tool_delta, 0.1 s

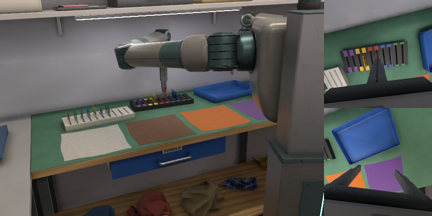R 416 375 1532, 0 100 0, 100 0 -4, 128. L -7 440 1533, 0 100 0, 95 0 30, 0. Base. Camera 534, -1 34 94, 100 4 0

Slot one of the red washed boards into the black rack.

R500500500500500500500 L500500506500500500499
